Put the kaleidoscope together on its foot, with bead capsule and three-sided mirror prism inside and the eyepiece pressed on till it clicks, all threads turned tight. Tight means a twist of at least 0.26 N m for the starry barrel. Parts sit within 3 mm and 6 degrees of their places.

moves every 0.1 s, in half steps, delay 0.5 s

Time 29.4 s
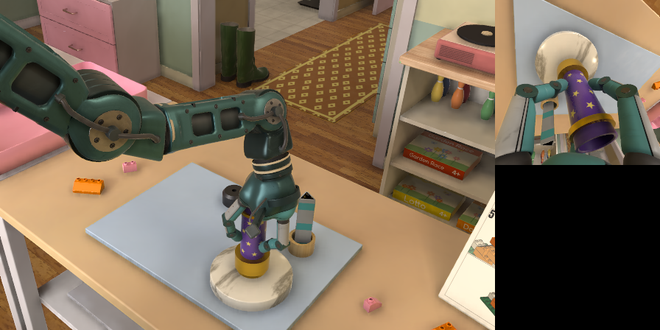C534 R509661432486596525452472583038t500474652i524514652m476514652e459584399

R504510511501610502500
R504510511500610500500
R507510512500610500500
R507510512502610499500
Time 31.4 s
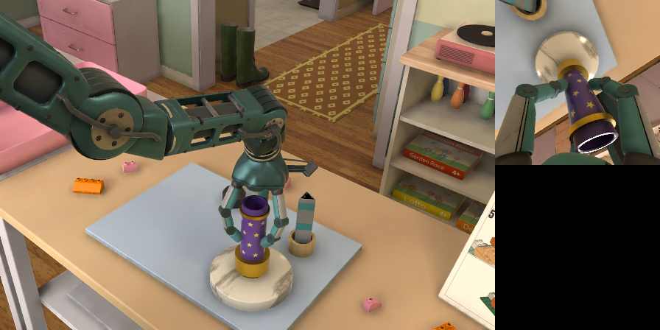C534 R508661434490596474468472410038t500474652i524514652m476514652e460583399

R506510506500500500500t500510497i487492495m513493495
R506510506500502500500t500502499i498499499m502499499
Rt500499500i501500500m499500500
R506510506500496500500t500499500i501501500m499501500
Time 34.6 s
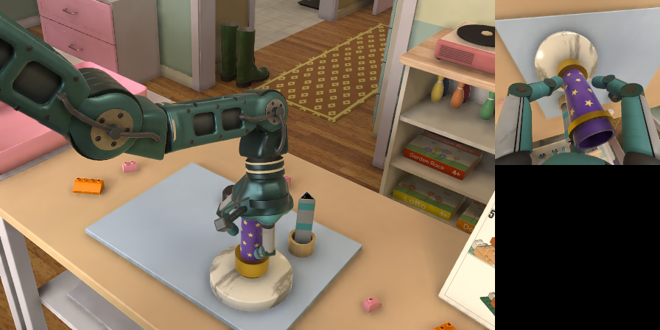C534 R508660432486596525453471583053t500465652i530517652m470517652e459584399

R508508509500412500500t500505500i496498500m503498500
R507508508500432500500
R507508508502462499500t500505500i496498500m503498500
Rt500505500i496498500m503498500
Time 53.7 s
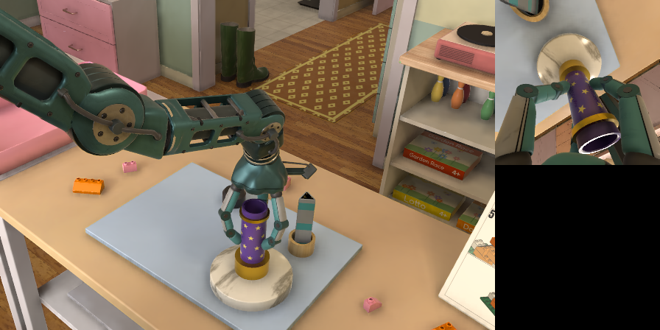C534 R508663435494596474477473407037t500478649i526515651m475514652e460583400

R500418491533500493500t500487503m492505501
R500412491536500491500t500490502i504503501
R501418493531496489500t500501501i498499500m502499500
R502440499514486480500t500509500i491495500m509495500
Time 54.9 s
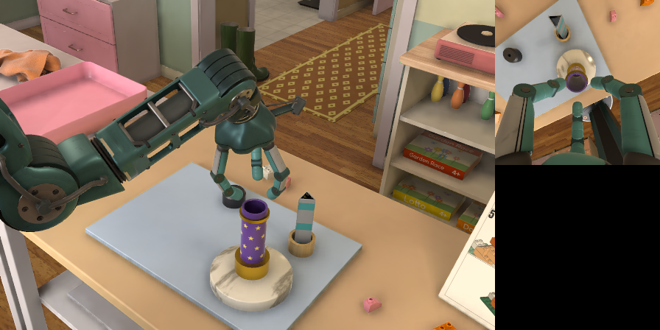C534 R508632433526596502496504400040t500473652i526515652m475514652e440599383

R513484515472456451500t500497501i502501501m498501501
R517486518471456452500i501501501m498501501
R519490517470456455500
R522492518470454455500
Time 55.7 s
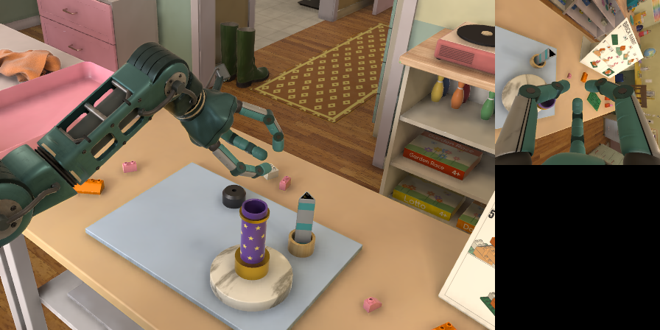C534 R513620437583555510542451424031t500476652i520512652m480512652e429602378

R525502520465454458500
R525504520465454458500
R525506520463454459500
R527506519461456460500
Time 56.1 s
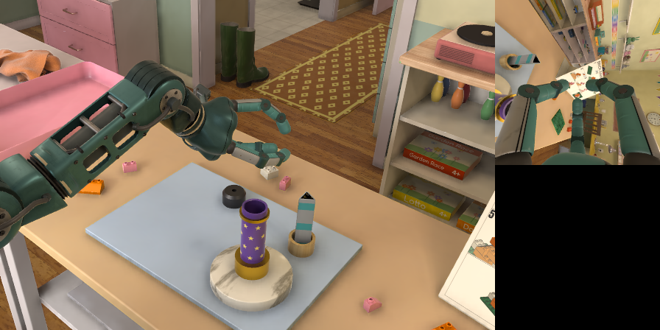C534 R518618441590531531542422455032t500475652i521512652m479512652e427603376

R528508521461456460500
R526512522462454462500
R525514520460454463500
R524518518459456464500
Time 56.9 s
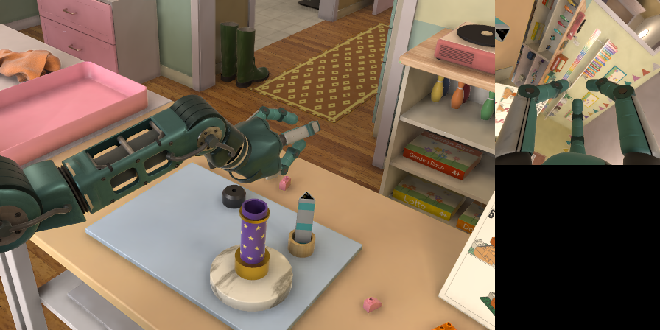C534 R527617449566510574496402517032t500475652i521512652m479512652e434601378

R513530511457456465500
R511532507455456466500
R511530507455456466500
R508532507455458466500
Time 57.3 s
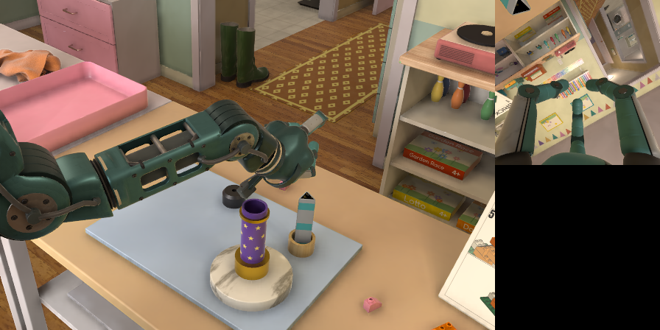C534 R530621453543520588460416538032t500475652i521512652m479512652e443598381

R507532508454458464500
R505532509453458465500
R504532507453458467500
R504532507453458467500
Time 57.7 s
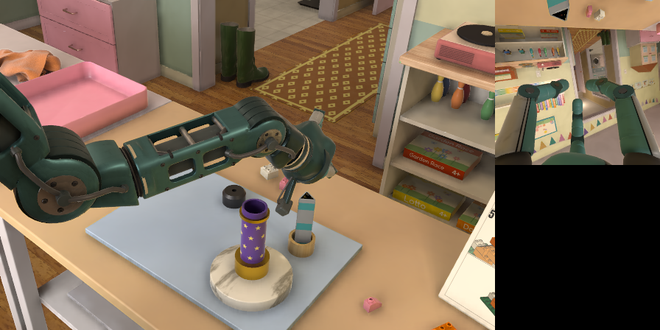C534 R532628454518544588425449541032t500475652i521512652m479512652e452593385

R505532509453460467500
R505534509453460467500
R505534509452460468500
R505534509452460468500
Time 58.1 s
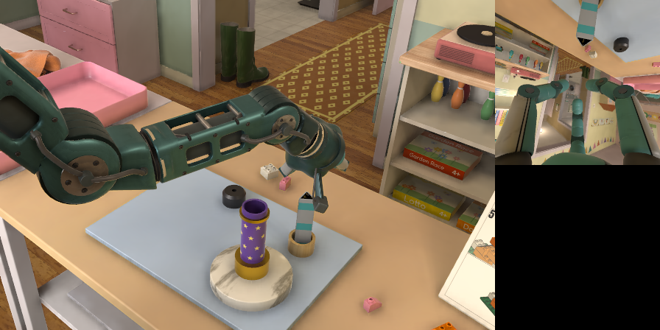C534 R532634455507569572405483525032t500475652i521512652m479512652e456590389

R504536511453460467500
R504536511454464468500
R506532510462470473500
R507520508478482485500
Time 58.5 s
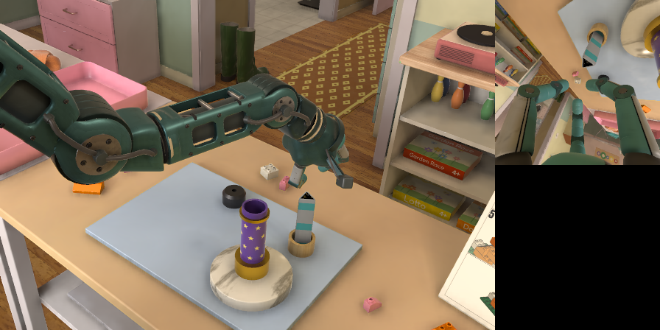C534 R532639455507586551400509499032t500475652i521512652m479512652e458587393

hold
R506510506499500498500
hold
hold
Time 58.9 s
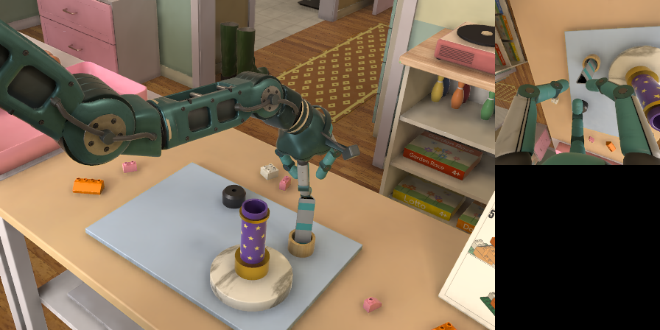C534 R532646455519596521410526464032t500475652i521512652m479512652e457585400

hold
R507508508
hold
R507506508
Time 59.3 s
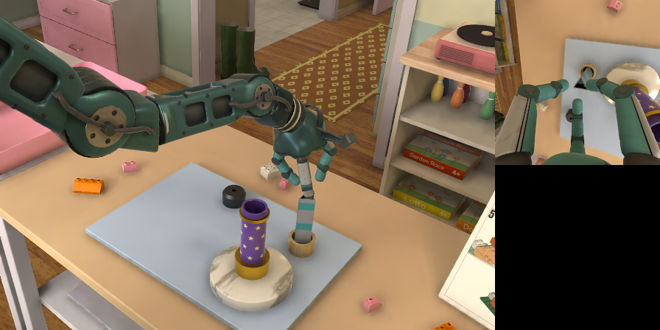C534 R533647455524596513416528453032t500475652i521512652m479512652e457585401

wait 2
R507510508
hold
R507520508
R507538508498502501500
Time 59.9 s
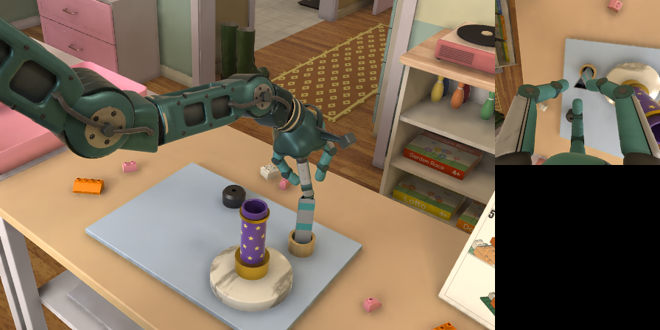C534 R533647455524596514416528454032t500475652i521512652m479512652e457585401

R508550509t500504500i496498500m504498500
R510552510
R510542510500500500500t500504500m504498500
R510528510t500504500i496498500m504498500
Rt500504500i496498500m504498500
Rt500504500i496498500m504498500
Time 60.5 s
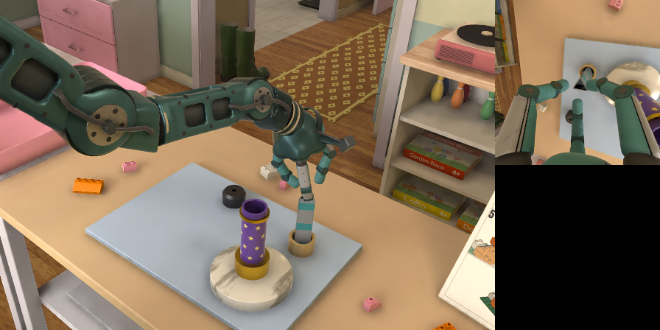C534 R533650455524596513416527454032t500475652i521512652m479512652e457583402

Rt500504500i496498500m504498500
Rt500501500i499500500m501499500
Rt500504498i495497497m506497497
Rt500507496i490494494m510494494
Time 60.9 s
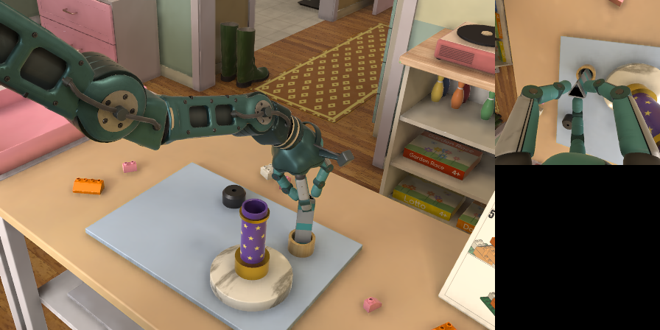C534 R533656455524596513416527453023t500480652i517510652m483510652e460581404

Rt500510495i488493493m512493493
Rt500509496
hold
R511516512
hold
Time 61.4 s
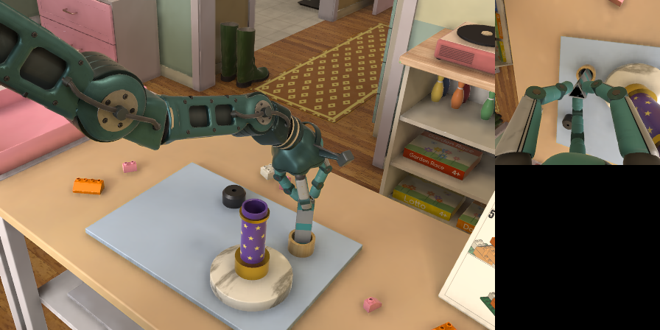C534 R533656455524596513416527453017t500483652i514508652m486508653e460581404

hold
R510486510
R509456508500502500500
R507430508500504500500
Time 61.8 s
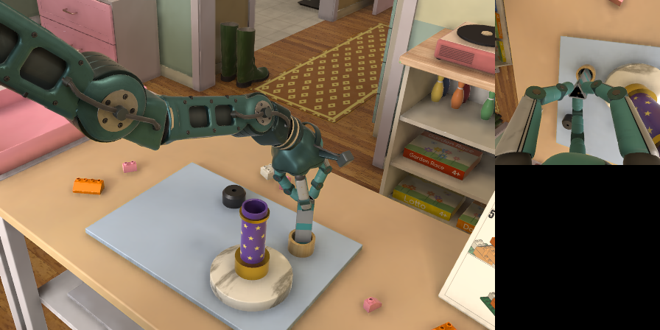C534 R533656455524596513416527453015t500484652i514508652m487508652e460580404

R503414505500506500500
R503404505500508500500
R503404505498508501500
R502404503500508500500
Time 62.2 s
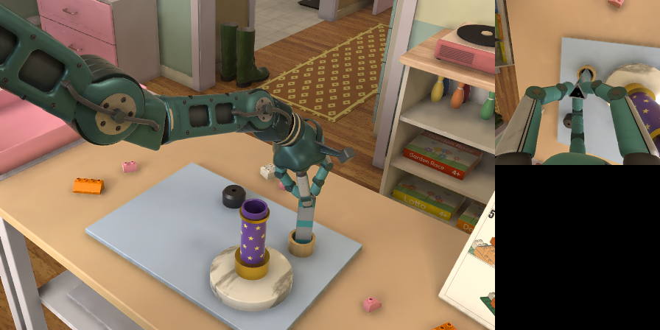C534 R533652455524596513416527454015t500484652i514508652m487508652e459581403

R497406499500508500500
R479416484498510501500
R462426469499510498500
R446452453500508500500
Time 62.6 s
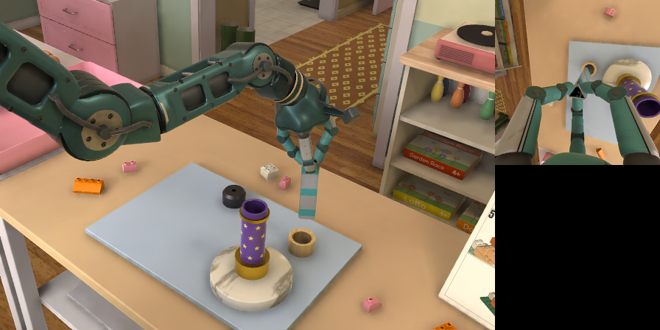C534 R533630455524596512413527458015t500484652i514508652m487508652e456585401

R435476442498508501500
R431496438498508501500
R432508442498508501500
R449520455498508501500
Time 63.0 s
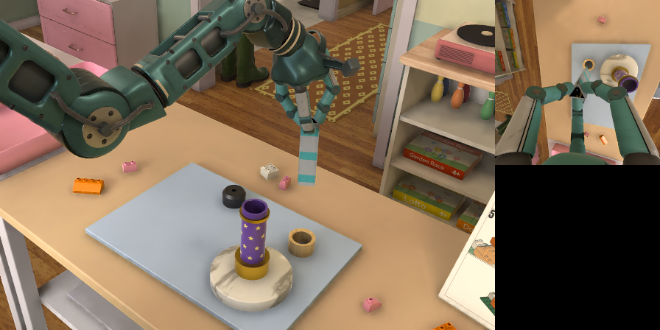C534 R529612452525596511411527463015t500484652i514508652m487508652e455585402

R467526470
R484520488
R497510499500502500500
hold
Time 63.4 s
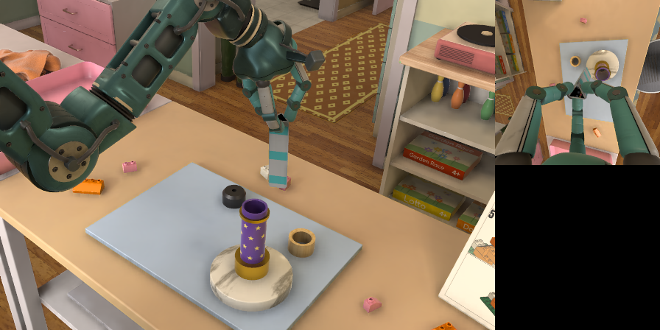C534 R513607437526596510409528468015t500484652i514508652m487508652e443595393

hold
R505506504499500503500
R505508504498500505500
R507512505498500508500
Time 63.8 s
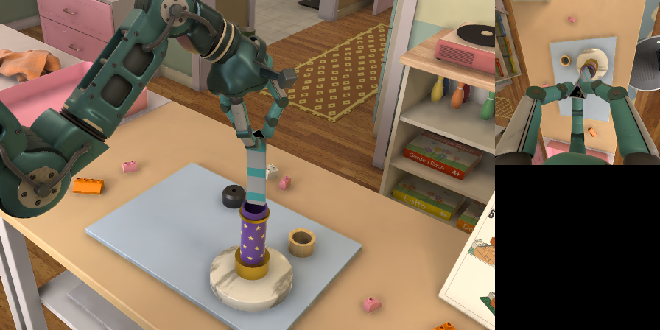C534 R507610433527596509409528470015t500484652i514508652m487508652e438598388

R507514505498500508500
R505516504
R503516505
R502516503
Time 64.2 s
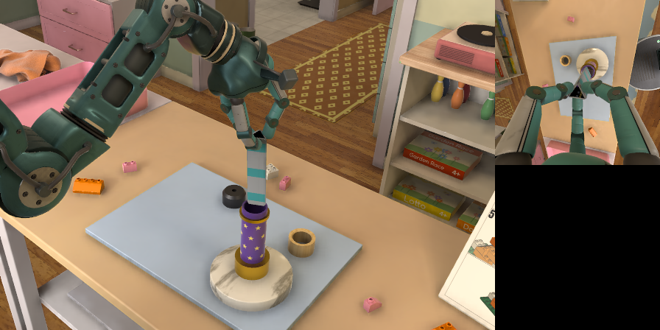C534 R508610433525596509408527470015t500484652i514508652m487508652e439598389

R502514503
R502514503
R502514503
hold
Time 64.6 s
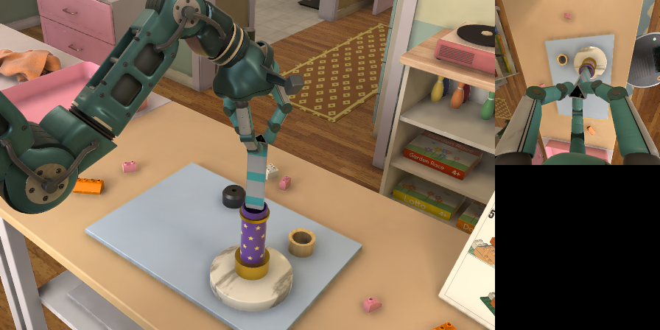C534 R508613433521597507407523470015t500484652i514508652m487508652e440597389

hold
hold
hold
hold
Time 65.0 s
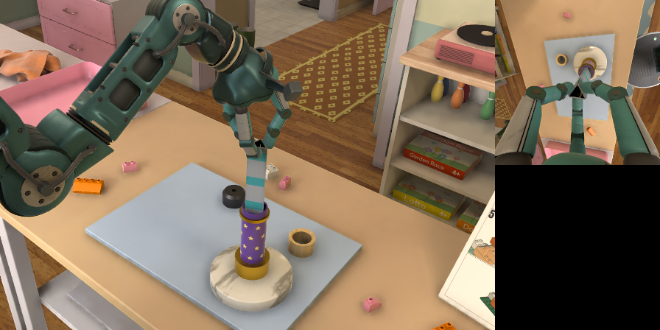C534 R508615433521597507407523470015t500484652i514508652m487508652e439597388

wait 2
R502522503
R502540503
R502554503
R504560502
R504564502
R502564503
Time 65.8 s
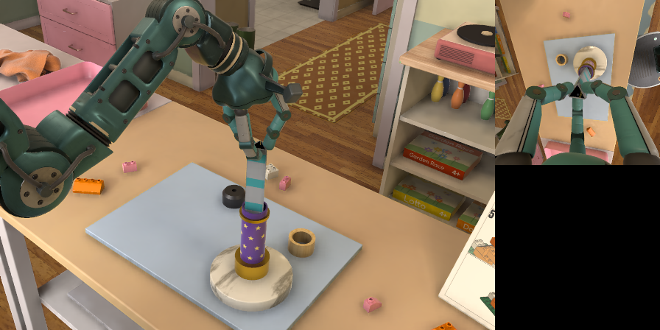C534 R508615433522597507407523470015t500484652i514508652m487508652e439597388

R502562503
R502558503
R502548503
R502536503
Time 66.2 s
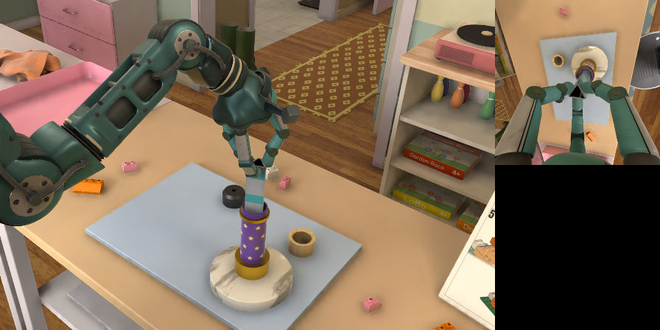C534 R508626433521597507407523470015t500484652i514508652m487508652e436599385

R502520503
hold
hold
R502506503500502500500t500506497i492495496m509495495
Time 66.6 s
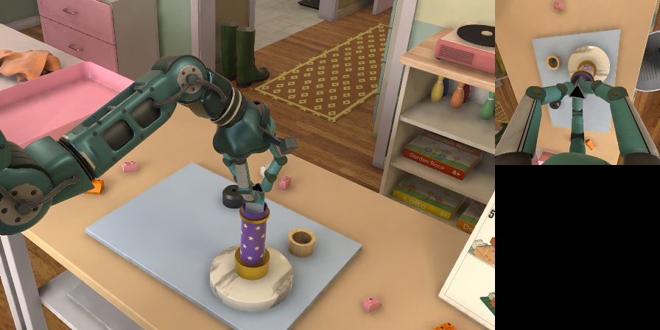C534 R508639433521597507407522470015t500484652i514508652m487508652e434600383

Rt500502499i497498499m503498499
Rt500499500i501500500m499500500
R503500505t500499500i501501500m499501500
R503474505501500497500t500498500i502501500m498501500
R500446509502496495500t500498500
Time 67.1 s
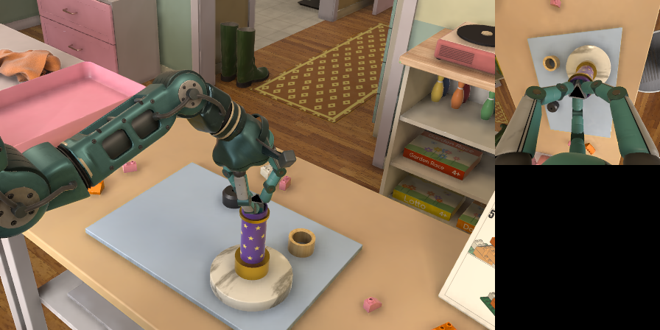C534 R508641433521597508407523470015t500484652i514508652m487508652e434600383

R497434531503492489500t500494500i505503500m495503500
R493440561505488484500t500489500i510505500m490506500
R490466588505484481500t500484500i514508500m486508500
R488496605508484482500t500482500i516509500m484509500
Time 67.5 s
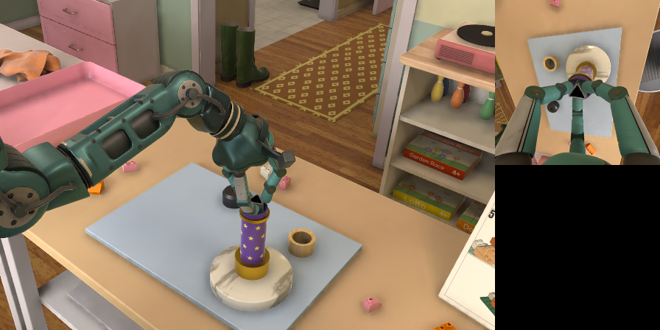C534 R508640433522597507407523471019t500482652i515509652m485509652e434600383

R490514612510484481500t500483500i516509500m484509500
R490522612510484481500
R489524610511484480500
R489524610512484481500
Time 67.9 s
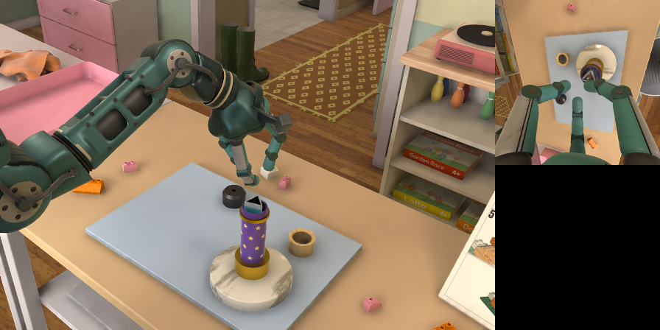C534 R507628439529595511411531466029t500476652i520511652m481511652e434600385

R491526611512484481500
R493526610512486481500
R493526593510488485500
R495522572508490491500
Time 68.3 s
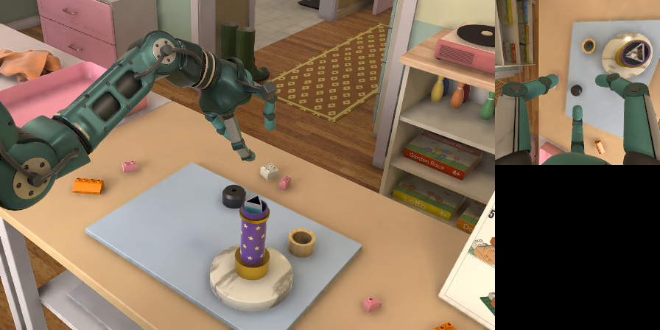C534 R505628465542588522423547457072t500455652i538522652m462522652e433597395

R498516540
R501512518502498499500
hold
hold
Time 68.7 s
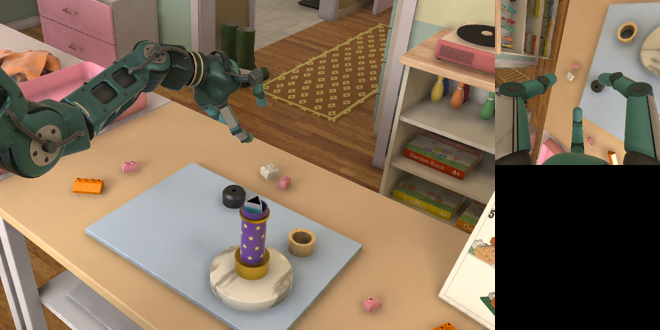C534 R502631487550579534435561454074t500454652i539523652m461523652e435591406

R505512509
hold
R505518509e488528470
R505530509e487540468
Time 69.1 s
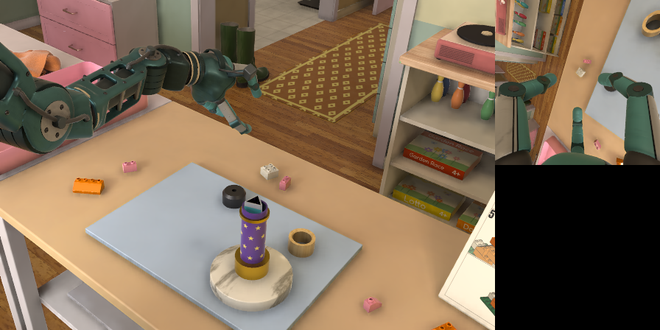C534 R501632494551577538439564453074t500454652i539523652m461523652e435590409

R503544510e487554468
R503554510e488562470
R503564510e488564470
R505566509e489562472
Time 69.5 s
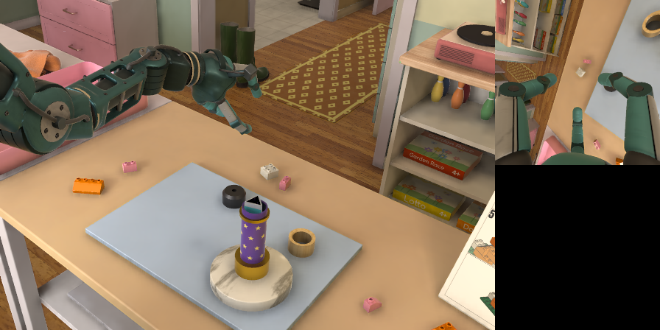C534 R501632493551577538439564453074t500454652i539523652m461523652e435590409

R505558509e488562470
R505552509e488562470
R502552508e488562470
R503552510e488560470
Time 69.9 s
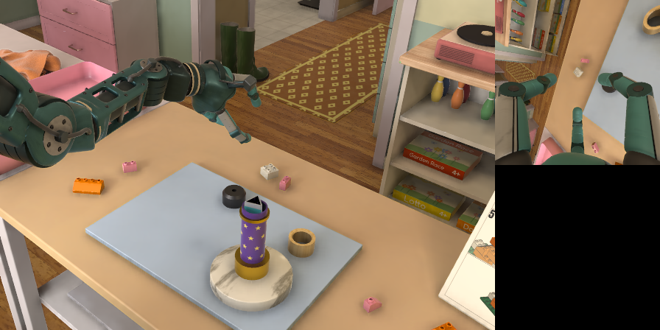C534 R501640493551577538439564453074t500454652i539523652m461523652e435598409

R503552510e488560470
R505552509e489560472
R505550509e488560470
R505552509e489562472
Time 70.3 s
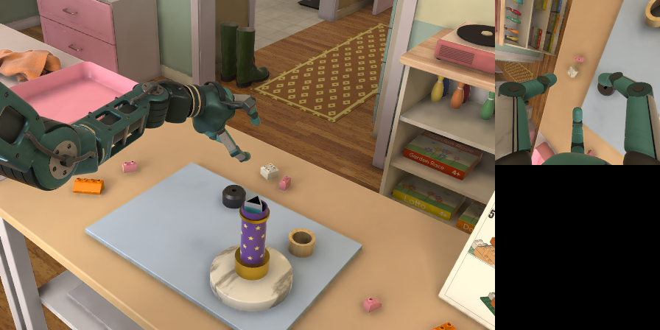C534 R501649493551577538439564453074t500454652i539523652m461523652e435605409

R504554507e489564472
R502552508e488562470
R503544510e488560470
R503530510e489552472
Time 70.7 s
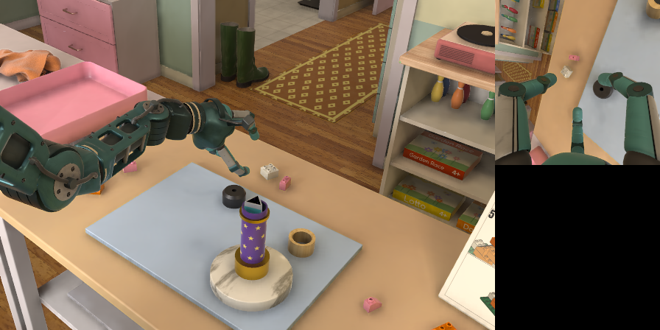C534 R501658493551577538439564453074t500454652i539523652m461523652e435614409

hold
hold
hold
hold
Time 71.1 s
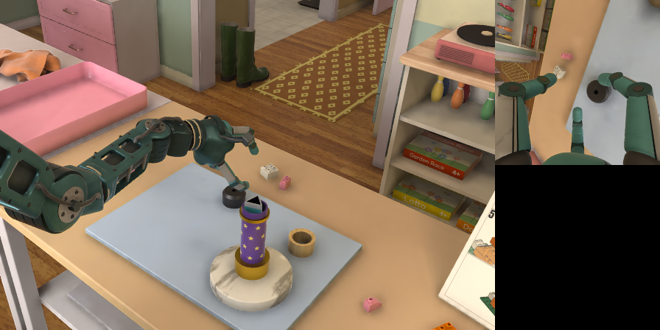C534 R501667493551577538439564453074t500454652i539523652m461523652e435624408

hold
R502528508502500499500
R502544508
R502552508
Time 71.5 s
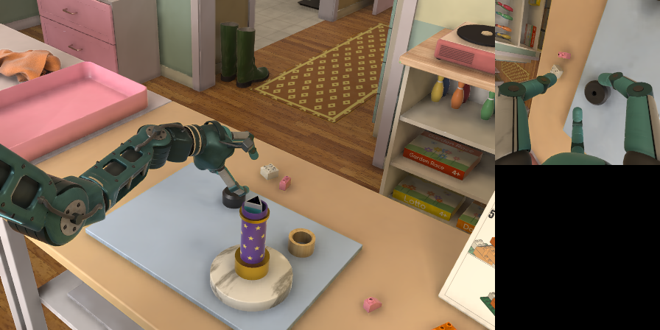C534 R501670494551577538439564453074t500454652i539523652m461523652e435628408

R505550509t500502500i498499500m502499500
R505548509500502500500t500508500i493496500m507496500
R506544510t500512500i490494500m510494500
R506532510t500508500i493496500m507496500
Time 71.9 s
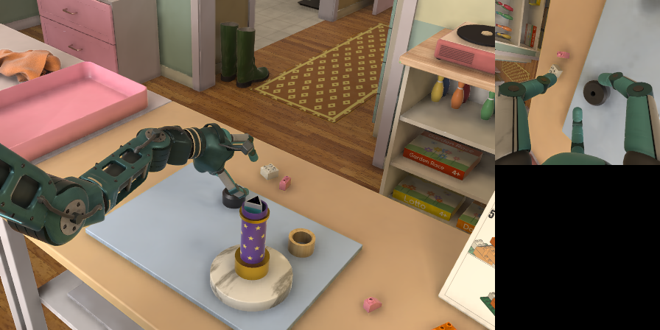C534 R501673493551577539439564453074t500454652i539523652m461523652e435628408

R506520510t500504499i495497499m506497499
Rt500505498i490494497m510494497
Rt500510497i484491495m516491495
Ri484491495m516491495
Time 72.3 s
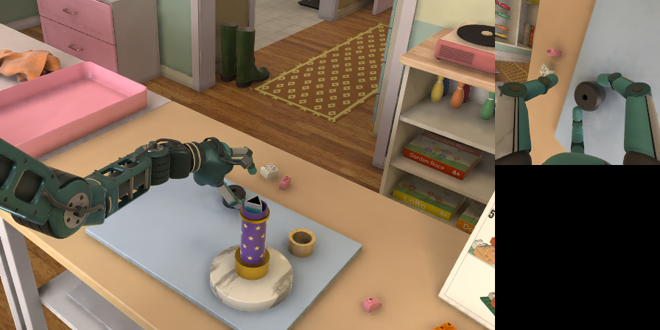C534 R501680493551577539439564454062t500461652i534520652m466520653e436626411

hold
hold
hold
hold
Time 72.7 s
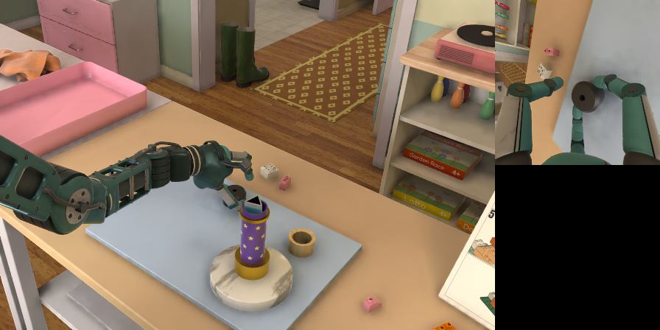C534 R501681493551577539439564454052t500469650i531518652m469518652e436625411

hold
R505516509
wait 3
R504484511500502500500
R503448510500506500500
